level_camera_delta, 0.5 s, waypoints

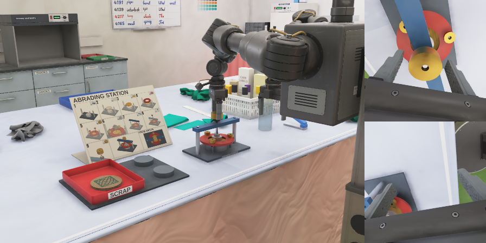R 376 424 1565, 0 100 0, 62 0 -79, 110. L 142 430 1599, 0 100 -1, -15 1 99, 74. Base. Camera 596, 0 28 96, 100 2 0

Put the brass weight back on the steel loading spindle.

R500500500 L491427477500500500536 B500500500
